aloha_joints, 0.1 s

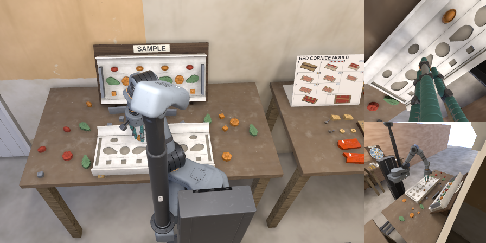R joints -57 33 28 120 -10 37 16, 439 261 111, 0 -1 -100, -2 -100 1, 27. Torso joints 822. Base. Camera -488 156 1314, 64 -7 -76, -9 -100 2
[-0.994, 0.574, 0.496, 2.087, -0.178, 0.648, 0.286, 0.21, 0.822, 0.000, 0.000, 0.000]

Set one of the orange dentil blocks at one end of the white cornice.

[-1.064, 0.515, 0.512, 2.055, -0.162, 0.671, 0.338, 0.15, 0.822, 0.000, 0.000, 0.000]
